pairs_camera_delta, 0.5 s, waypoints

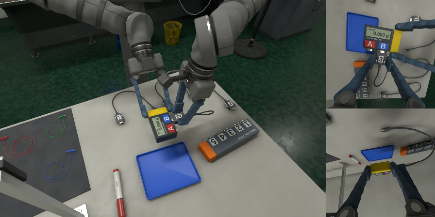R -20 4 557, 23 97 8, 94 -24 22, 59. L 54 19 545, -19 65 74, -32 -75 58, 29. Camera 568, 2 -63 -78

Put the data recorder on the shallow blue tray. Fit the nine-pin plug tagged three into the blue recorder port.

R: rotation rx=+0.1 ry=-0.1 rz=+0.2 grip=-10 | L: position x=+0 y=+0 z=+0 rotation rx=+0.0 ry=-0.2 rz=+0.6 grip=+12
